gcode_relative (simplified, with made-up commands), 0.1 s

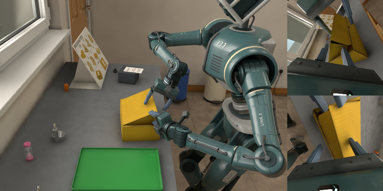R 362 17 122, 43 0 -90, 90 4 43, 85. L 373 119 120, 46 -87 -19, -35 1 -94, 42. Base. Camera 448 1138 761, -2 -89 -46, -100 1 4

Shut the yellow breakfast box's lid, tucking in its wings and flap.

T1 G91 G1 X0.0 Y0.0 Z0.0 A0.0 B0.0 C0.0 S84.9
T2 G91 G1 X-4.1 Y7.7 Z3.0
